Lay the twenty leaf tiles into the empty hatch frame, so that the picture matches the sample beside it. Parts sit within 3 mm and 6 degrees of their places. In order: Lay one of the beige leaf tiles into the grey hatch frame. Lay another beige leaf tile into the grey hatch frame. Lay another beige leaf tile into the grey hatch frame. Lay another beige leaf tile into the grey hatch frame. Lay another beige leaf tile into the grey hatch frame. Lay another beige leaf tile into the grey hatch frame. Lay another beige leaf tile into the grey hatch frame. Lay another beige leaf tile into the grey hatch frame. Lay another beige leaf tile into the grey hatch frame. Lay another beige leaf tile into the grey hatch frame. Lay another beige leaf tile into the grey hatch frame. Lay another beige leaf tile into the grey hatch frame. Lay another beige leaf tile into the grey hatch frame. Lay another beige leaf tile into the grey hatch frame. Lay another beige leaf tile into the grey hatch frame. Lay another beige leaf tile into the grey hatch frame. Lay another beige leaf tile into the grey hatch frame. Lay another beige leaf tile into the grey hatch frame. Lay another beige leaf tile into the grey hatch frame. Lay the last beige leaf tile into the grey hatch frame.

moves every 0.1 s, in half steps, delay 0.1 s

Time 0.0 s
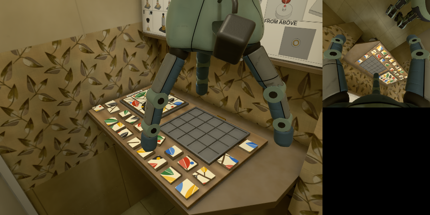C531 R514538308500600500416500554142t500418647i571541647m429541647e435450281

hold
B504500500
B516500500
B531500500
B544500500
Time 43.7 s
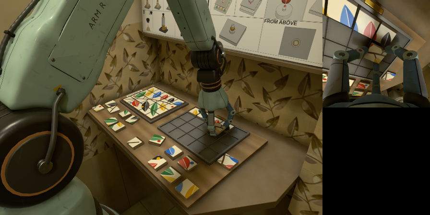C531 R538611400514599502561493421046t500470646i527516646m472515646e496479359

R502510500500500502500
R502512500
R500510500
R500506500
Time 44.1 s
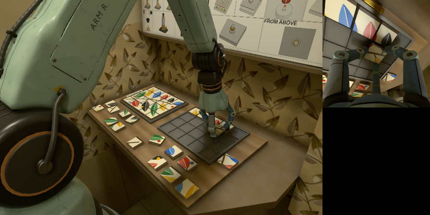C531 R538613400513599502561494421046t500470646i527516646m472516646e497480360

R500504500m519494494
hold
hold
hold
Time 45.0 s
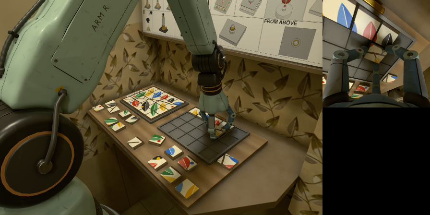C531 R538614400513599502561494421050t500469646i529517646m470517647e498481360

Rt500497500i501501500
Rt500498500
Rt500498501
R500496500
R500488500i501500501
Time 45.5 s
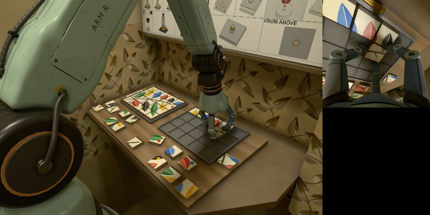C531 R538614400513599502561494421055t500465646i531518646m469518647e498481360

R494482496i501500500
R485476491500500502500
R463476481500500504500
R435480465498500506500
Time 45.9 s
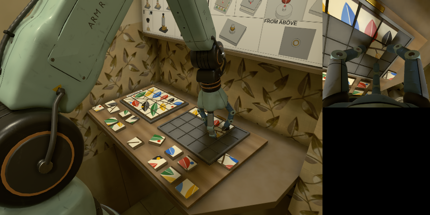C531 R536609398512599502561494421056t500464647i532518646m469518647e494476357

R412486452499502510500
R398492447499502512500
R398500445499502512500
R404508449497502510500
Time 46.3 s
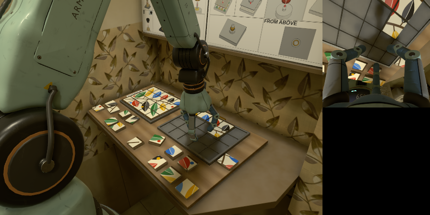C531 R516607388505600502560498420056t500464647i532518646m469518647e486468352

R425514461497502508500
R454520475498500506500
R477520488500500504500
R492516495
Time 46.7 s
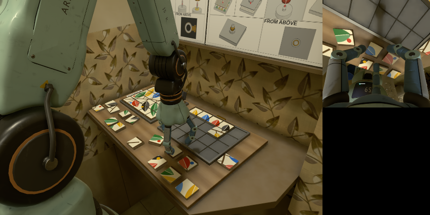C531 R502610380501600500560500420056t500464647i532518646m469518647e484467352

R498510500
R500506500
hold
hold
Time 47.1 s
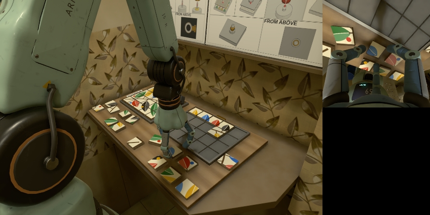C531 R501612380500600501560500420056t500464647i532518646m469518647e484468353

hold
R502508500
R502518500500500502500
R500520500
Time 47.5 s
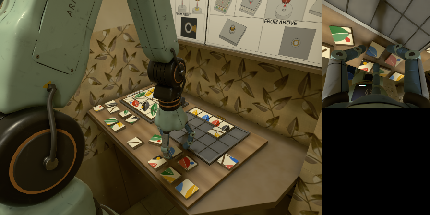C531 R501614379499600501560501420056t500464647i532518646m469518647e486470355

R500516500
R500512500
R500508500
Rm499500500
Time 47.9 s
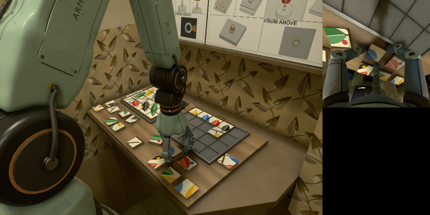C531 R501616379499600500560501420056t500464647i532518646m469518646e487471356

hold
Ri500501501
hold
Rt500506500i496498501m504497501
R498504500t500503500i498499500m502499500
Rt500505499i494497499m506496499
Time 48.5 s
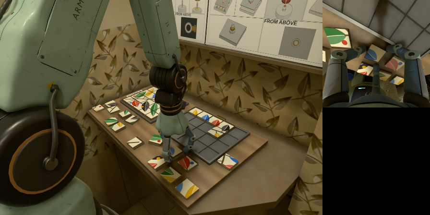C531 R502616379500600500560501420054t500467647i531518647m469518647e487471356

Rt500509497i486492496m513492496
Rt500513495i481489493m519489493
hold
R498502500i484491494m516492494
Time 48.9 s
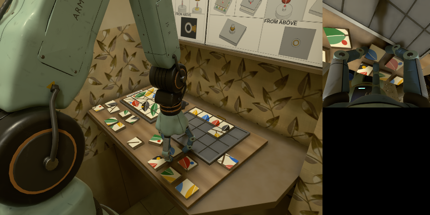C531 R502617380500600500560501420046t500471645i528516646m472515646e487471356

R498492500t500510497
R500482500
R508476503500492500500
R523474506502482498500
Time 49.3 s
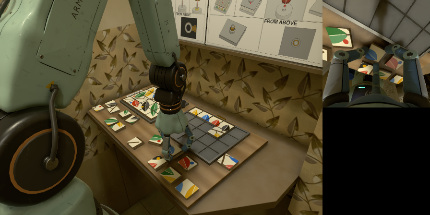C531 R502614380499600500560501420045t500471645i528515646m472515646e486469354

R545474515504462498500
R568474523504442498500
R584476526506428496500
R594480529506420494500
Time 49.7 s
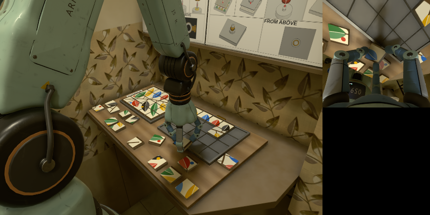C531 R513608384500600503584502445045t500471645i528515646m472515646e489469351

R596486531505418492500
R596490531505418490500
R596496529505416488500
R594502529505420488500
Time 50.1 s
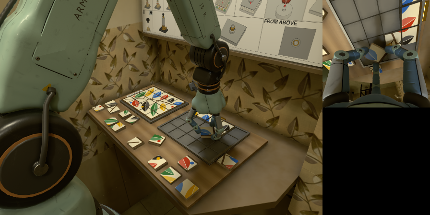C531 R535605391503600509600497504045t500471645i528515646m472515646e497473351

R588506528505426488500
R576510525503434488500
R551516516503452490500
R529518508502474494500
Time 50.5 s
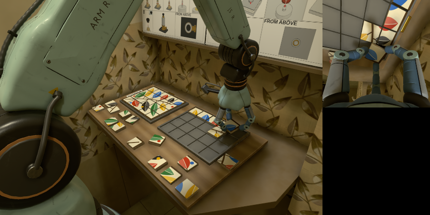C531 R551607396504599514586489550045t500471645i528515646m472515646e504479352

R512514503502488496500
R502510502
R500506500i483493495
R500504500
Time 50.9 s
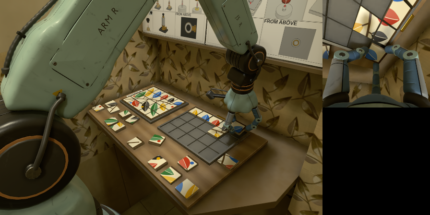C531 R555610398506599516578486561045t500471645i528515646m472515646e507482353

hold
hold
hold
R498506500
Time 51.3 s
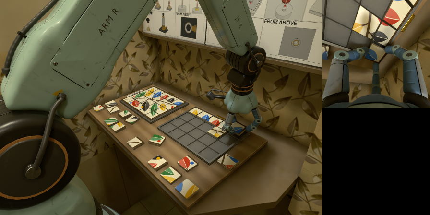C531 R555610398506599516578486560045t500471645i527516646m472515646e507483354

R498512500500500502500
R500512500
R500510500
R500508500
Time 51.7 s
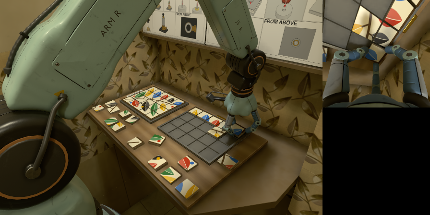C531 R555613398505599516578486560045t500471645i527516646m472515646e508484354

R500506500
Rt500509497i484492493m517493495
hold
hold
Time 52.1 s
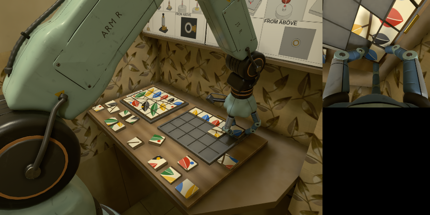C531 R555614398505599516578486560045t500472645i527515646m472515646e508485354

Rt500505498i491496497m508496497
Rt500499500i501502501m499500500
Rt500496501i503503501m497502500
Rt500494501i505504501m496502500
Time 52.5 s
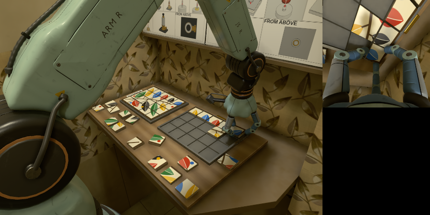C531 R555614398505599516578486560044t500472645i527515646m472515646e508485355

hold
Rt500496500
Rt500497500
Rt500497501m499501501
R500496500
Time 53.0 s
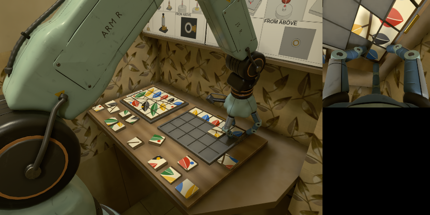C531 R555614398505599516578486560055t500465646i531518647m469517646e508485354

R500488500
R494482502498502500500
R484476505498506502500
R461478511500516504500
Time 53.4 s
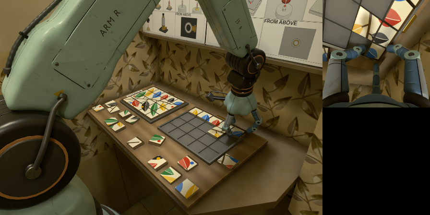C531 R555611398505599515579487560057t500464647i531518647m468518647e507483354

R433482519500528504500
R408486527498538506500
R394488532497544508500
R388490534497546508500
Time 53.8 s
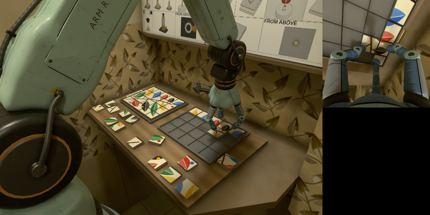C531 R541607402505599514590490543057t500464647i531518647m468518647e499477355

R386490534499546508500
R388492534499546508500
R386494534497548508500
R386498534497548508500
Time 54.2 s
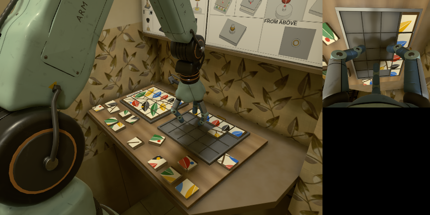C531 R513605410503599510600496506057t500464647i531518647m468518647e484472360

R388498534498548506500
R386500532498548506500
R386502532496548506500
R386506534496548506500
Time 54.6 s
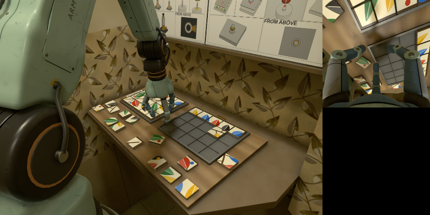C531 R490605416503600507597499474057t500464647i531518647m468518647e475472363

R388508534496548506500
R388510532496548504500
R388510534496548504500
R392512532498546504500
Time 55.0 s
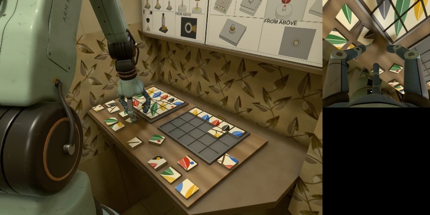C531 R465606423501600503581500442057t500464647i531518647m468518647e464474369

R400514529498542504500
R421516522498532502500
R453516513498520502500
R476514508500512502500
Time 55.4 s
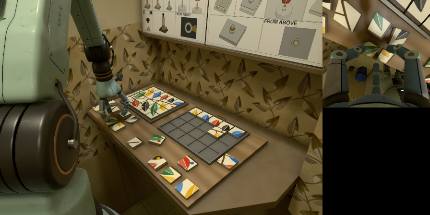C531 R444609429500600500560500420057t500464647i531518647m468518647e454479375

R492512503
R500508500
hold
R500502500
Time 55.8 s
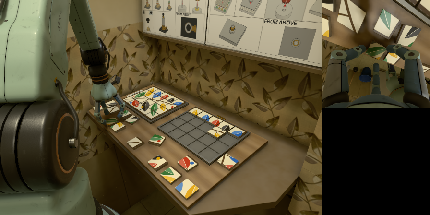C531 R441612430500600500555500417057t500464647i531518647m468518647e452481377

hold
hold
hold
R500508500
R500516500
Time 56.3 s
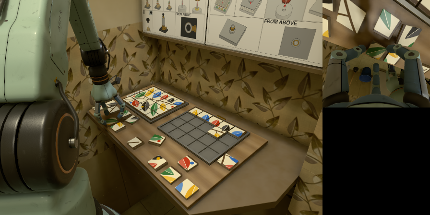C531 R441612430500600500556501417057t500464647i531518647m468518647e452481377

R500518500
R500518500
R500512500
R500508500
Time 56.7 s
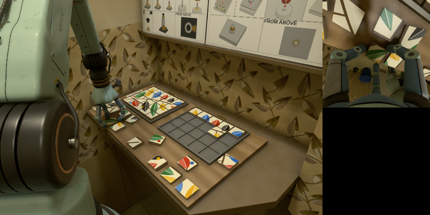C531 R441616430500600500556500417057t500464647i531518647m468518647e452484379

hold
hold
Rt500511500i491495500m510494500
Rt500504499i496497499m505498499
Rt500508498i488493497m512493497
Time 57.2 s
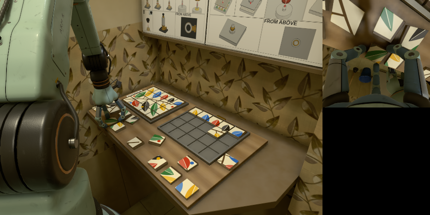C531 R441616430500600500556500417055t500466647i531518647m468518647e452484379

R500504502500500500500t500511495i484491493m519490493
R502498502t500513496i484492494m519489494
R502488502m518490494
R506478498500496500500i484493494
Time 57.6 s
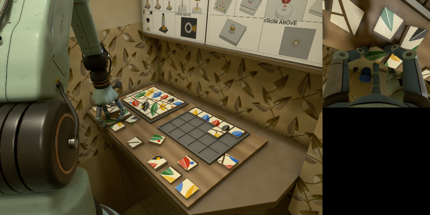C531 R441616430499600500555500417045t500471646i527514646m471516646e452483379

R516474493500490500500
R539474483502480500500t500510496i483493494
R568476471502464500500
R591478461500452500500
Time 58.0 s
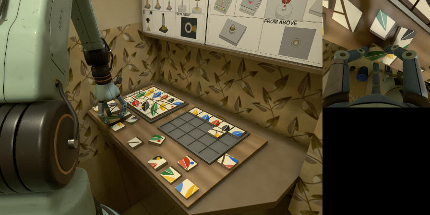C531 R445611428500600500562501422045t500472646i527514646m471515646e455480375

R605480454500444498500
R611484452500440498500
R613486452500440498500
R613488452500440498500
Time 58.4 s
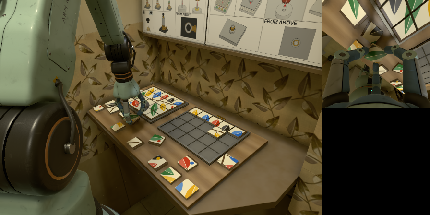C531 R467607419499600501588501453045t500472646i526514646m471515646e466473368

R613492452500438498500
R615496450502438498500
R613500452502438496500
R613502450500438496500
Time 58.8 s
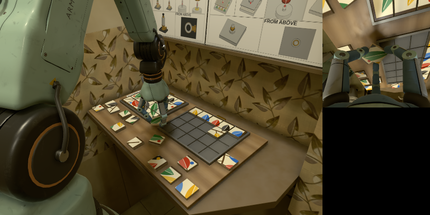C531 R492605408499600502600501497045t500472646i526514646m471515646e477471361

R613506452500438496500
R609512454500442496500
R599514457500446496500
R578516466500456498500
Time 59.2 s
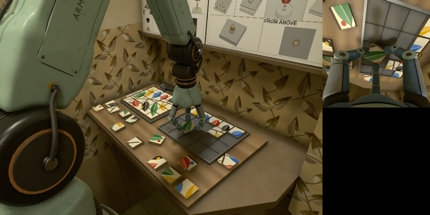C531 R520607396500600503589498546045t500472646i526514646m471515646e491473355

R549518478500472498500
R523518490498486498500
R508512497
R502508500500500498500
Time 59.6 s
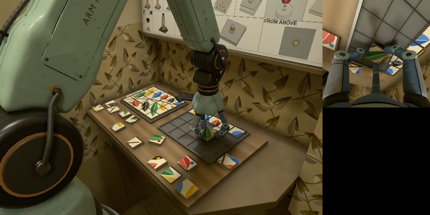C531 R529610392500600503579498561045t500472646i526514646m471515646e496476355

R500504500
Rt500510497m518492494
hold
hold
R498506502498498498500
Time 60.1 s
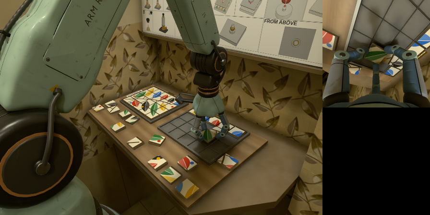C531 R530611392501600503579497561045t500472646i526514646m471516646e496476356

R498512502494494496500
R498512502494496496500
R498510502
R498508500
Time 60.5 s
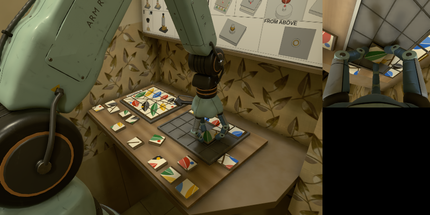C531 R529613393503600500577498563045t500472646i527514646m471516646e496478358

R500506498
hold
R500500500
hold
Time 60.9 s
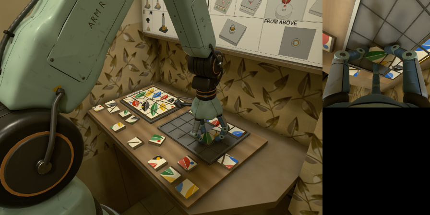C531 R529615393503600500577498563045t500472646i527514646m471516646e497478358

hold
Rt500505498i491496497m509496497
Rt500501500i499500500m501500500
Rt500498500i502501500m498501500
Rt500496500i503502500m497502500
Rt500496500i503502500m497502500
Rt500496500m499501500
Rt500497500
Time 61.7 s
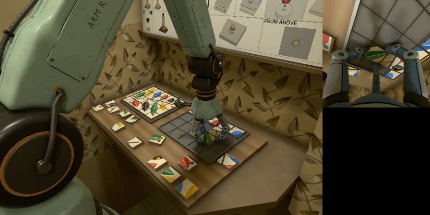C531 R529615393503600500577498563053t500467646i530516646m468518647e497478358

Rt500497500i501501500
R500496500i501501500
R500488500
R496482496
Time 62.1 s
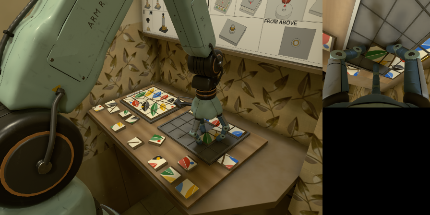C531 R529614393503600500577498563057t500464646i531517646m468518647e497478358

R489476489
R478476473500498500500
R461480455500498502500
R445484438
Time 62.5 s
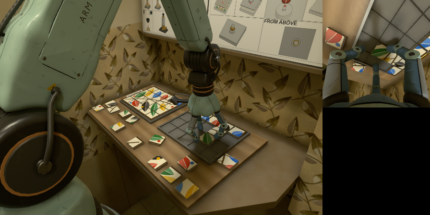C531 R525609388503600500577498564057t500464646i532518646m468518647e494474355

R437488428500500502500
R432492425
R432498425498498504500
R435504428
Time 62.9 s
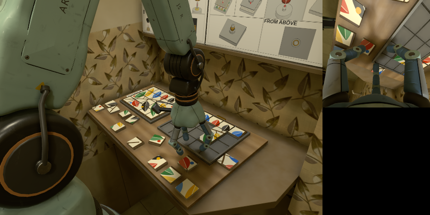C531 R511607372502600501577498564057t500464646i532518646m468518647e487466347

R441510432
R454516447500500502500
R474518470
R491512489498500502500
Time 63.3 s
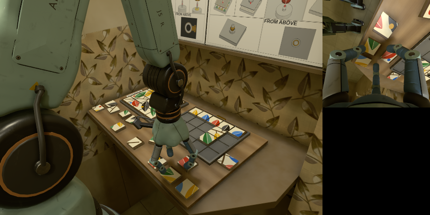C531 R500609359500600501576499565057t500464646i532518646m468518647e484463343

hold
hold
hold
R500500502
R502500506 B498500500
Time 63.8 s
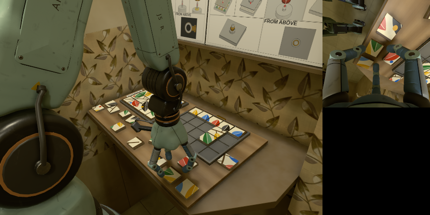C531 R499610358500600500576500565057t500464646i532518646m468518647e485463344

R507500510 B494500500
R509500513 B491500500
R509500515 B489500500
R513500519 B488500500
